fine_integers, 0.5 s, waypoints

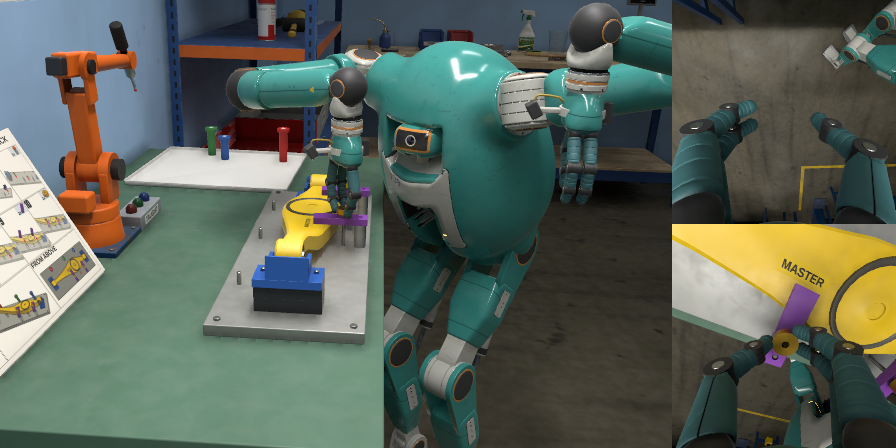R 380 40 903, 0 -1 -100, -31 -95 1, 21, tips 0 -19 147, 12 17 148, -12 20 148. L 296 464 1034, 0 -1 -100, -76 -65 1, 59, tips 0 39 145, 12 -38 147, -12 -38 147. Base. Camera 1238 979 1330, -63 -70 -34, -75 66 3
37961,4044,90282,30949,-4943,-53,2091,0,-1941,14669,1151,1721,14774,-1151,1999,14820,29635,46352,103371,28457,-13015,51,5947,0,3879,14549,1151,-3791,14693,-1152,-3764,14663,0,0,0

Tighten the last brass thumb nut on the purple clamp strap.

37935,3763,90184,23803,-20373,-18,525,0,-660,13970,1151,1048,14357,-1151,970,14305,29631,46386,103376,28456,-13014,49,6050,0,3971,14542,1151,-3860,14692,-1152,-3757,14659,-2,1,1
